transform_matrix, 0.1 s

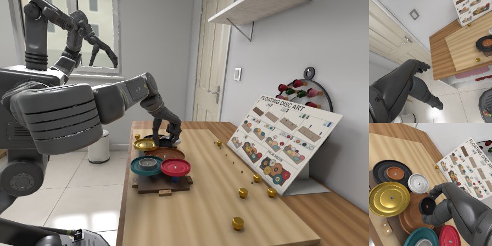R 424 -260 108, 0 1 -100, 97 23 0, 49, tips 15 13 124, 24 77 125, 6 77 125, -10 43 56, -22 41 51. L 279 248 348, 0 0 -100, -100 0 0, 96, tips 15 12 123, 21 -106 124, 4 -106 125, -13 -107 122, -28 -104 102. Base. Camera 158 -883 372, 46 84 -27, 89 -46 7
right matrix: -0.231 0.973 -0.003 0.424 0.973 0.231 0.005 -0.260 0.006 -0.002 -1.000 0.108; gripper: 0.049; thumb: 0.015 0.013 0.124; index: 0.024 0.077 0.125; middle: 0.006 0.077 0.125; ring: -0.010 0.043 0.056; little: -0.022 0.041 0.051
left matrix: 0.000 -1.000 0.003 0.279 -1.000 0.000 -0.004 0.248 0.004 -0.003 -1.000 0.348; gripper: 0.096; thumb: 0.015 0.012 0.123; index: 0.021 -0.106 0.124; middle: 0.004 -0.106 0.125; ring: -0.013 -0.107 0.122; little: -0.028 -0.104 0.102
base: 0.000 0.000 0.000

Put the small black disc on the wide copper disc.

right matrix: -0.230 0.973 -0.005 0.423 0.973 0.230 0.000 -0.267 0.001 -0.005 -1.000 0.083; gripper: 0.035; thumb: 0.016 0.028 0.122; index: 0.023 0.069 0.124; middle: 0.006 0.070 0.124; little: -0.021 0.041 0.051
left matrix: 0.000 -1.000 0.003 0.280 -1.000 0.000 -0.003 0.248 0.003 -0.003 -1.000 0.348
